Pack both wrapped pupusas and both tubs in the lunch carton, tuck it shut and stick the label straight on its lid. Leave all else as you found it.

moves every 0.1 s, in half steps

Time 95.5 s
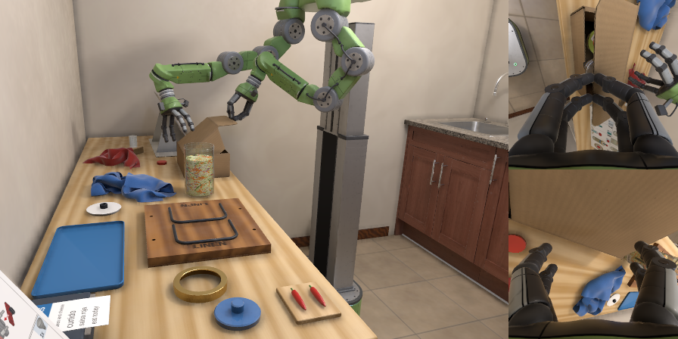C516 R428580637532590470566457439122t519431647i518569647m482569647r482431647e477510690 L482563652451586485418448475000t518507646i518494646m482493646r482506646e575540626

R502496502
hold
hold
R504498503
Li500504498
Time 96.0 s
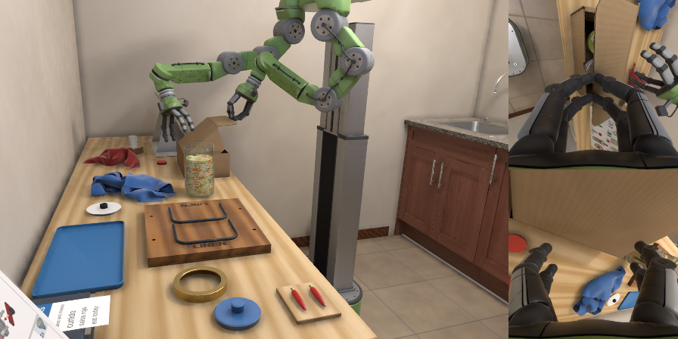C516 R428579638532590470566457439122t519431647i518569647m482569647r482431647e477510690 L482563652451586485418448475000t518507646i518494646m482493646r482506646e575540626

R504500503
R504512503 Lt500497499
R506524503
R508528503
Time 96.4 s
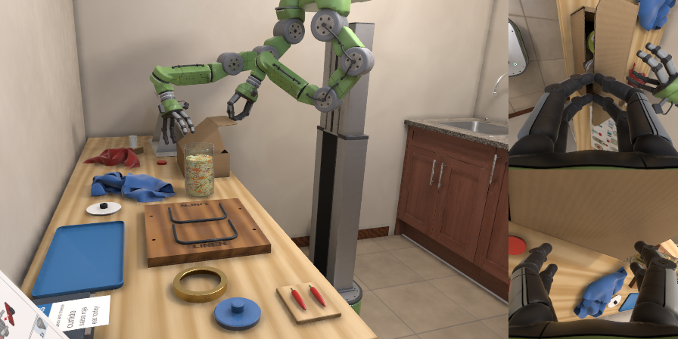C516 R428583638532590470566456439122t519431647i518569647m482569647r482431647e477511690 L482563652451586485418448475000t518507646i518494646m482493646r482506646e575540626

R510524503500498500500
R511518506
R513512506 L502502500t500498499
R512508504502500502500 L503514505500498498500
